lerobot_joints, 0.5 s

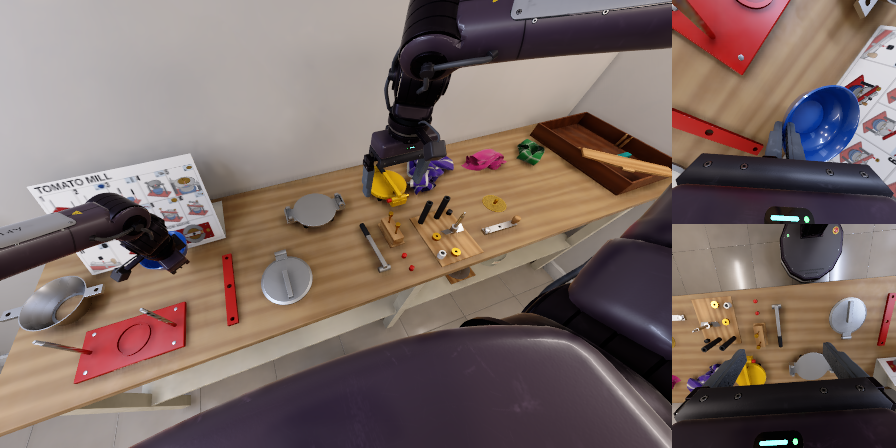R joints -30 135 38 115 -71 33 146, 438 -266 370, 0 0 -100, 0 100 0, 110. L joints 94 40 -123 84 -55 -13 77, 582 297 116, 28 18 -94, 80 50 33, 5. Torso joints 887. Base. Head -20 53. Camera 127 -26 729, 56 -20 -80, -34 -94 0
{"right_j1.pos": -29.8, "right_j2.pos": 134.5, "right_j3.pos": 37.8, "right_j4.pos": 115.0, "right_j5.pos": -71.1, "right_j6.pos": 33.0, "right_j7.pos": 146.3, "right_grip.pos": 100, "left_j1.pos": 93.7, "left_j2.pos": 40.3, "left_j3.pos": -123.5, "left_j4.pos": 84.2, "left_j5.pos": -54.8, "left_j6.pos": -13.3, "left_j7.pos": 76.8, "left_grip.pos": 5, "t1.pos": 887.0, "forward.pos": 0.0, "left.pos": 0.0, "turn_left.pos": 0.0, "pan.pos": -19.6, "tilt.pos": 53.2}

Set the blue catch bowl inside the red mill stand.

{"right_j1.pos": -30.2, "right_j2.pos": 134.5, "right_j3.pos": 37.7, "right_j4.pos": 115.0, "right_j5.pos": -70.8, "right_j6.pos": 32.6, "right_j7.pos": 146.5, "right_grip.pos": 100, "left_j1.pos": 97.3, "left_j2.pos": 62.8, "left_j3.pos": -121.6, "left_j4.pos": 96.2, "left_j5.pos": -50.2, "left_j6.pos": -13.2, "left_j7.pos": 42.9, "left_grip.pos": 0, "t1.pos": 890.2, "forward.pos": 0.1, "left.pos": -0.1, "turn_left.pos": 0.0, "pan.pos": -19.6, "tilt.pos": 53.2}
